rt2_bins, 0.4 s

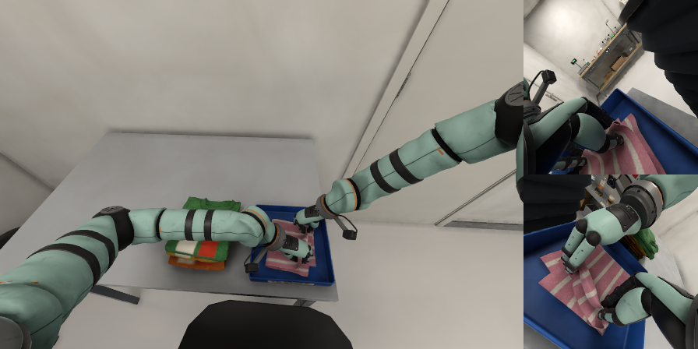R 388 -103 28, -1 -14 -99, 8 99 -14, 2, tips 13 31 105, 18 45 106, 3 46 106. L 300 -79 27, -1 -20 -98, 4 98 -20, 4, tips 13 -30 105, 17 -47 106, 3 -47 106. Base. Camera 124 6 595, 64 6 -77, 8 -100 -1

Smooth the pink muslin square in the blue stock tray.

0 128 123 129 128 128 128 172 128 124 128 128 131 128 128 132 127 128 123 129 128 128 128 161 128 132 128 128 123 128 128 123 128 128 128 128
